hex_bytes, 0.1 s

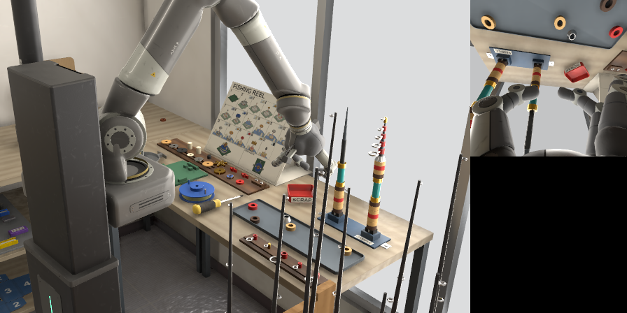R 240 668 1457, 30 89 34, -72 -2 69, 32, tips 0 -29 158, 30 121 161, 0 26 160, -30 125 157. Base. Camera 856, 1 39 92, 100 -1 0

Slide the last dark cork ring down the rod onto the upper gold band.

8C88B88587E47F37D7CA8800800800800800800800800800800800800800800800
